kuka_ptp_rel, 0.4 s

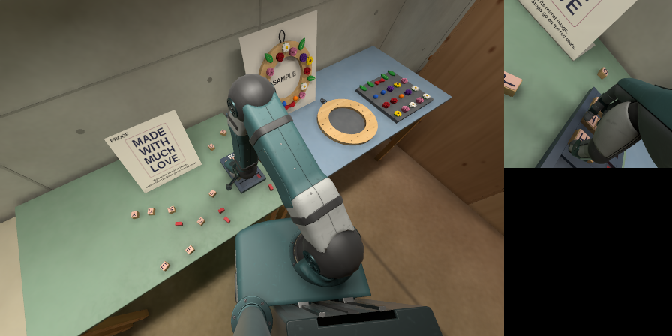R joints -27 59 121 -34 -5, 458 213 67, -2 -6 -100, 86 51 -5, 21, tips 15 22 124, 15 73 125, 6 43 72. Torso joints 831. Base. Camera 5 167 945, 48 -4 -87, -8 -100 0

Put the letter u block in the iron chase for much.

PTP_REL {A1 -13.19, A2 -1.15, A3 -0.02, A4 5.75, A5 5.65}
GRIP(21.4)
SET_middle({middle_x 0.0, middle_y -0.2, middle_z 1.0})
